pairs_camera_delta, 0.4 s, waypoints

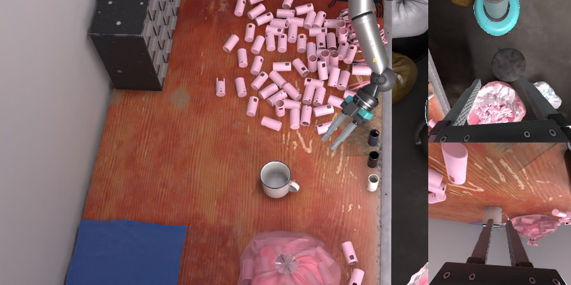R 330 -3 1806, -58 75 33, 58 66 -48, 26. L 838 -90 1629, 12 47 88, 98 6 -17, 80. Camera 1720, -12 -47 -88

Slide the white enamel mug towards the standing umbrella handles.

R: position x=-153 y=+42 z=-12 rotation rx=-1.2 ry=+3.6 rz=-3.3 | L: position x=+0 y=+0 z=+0
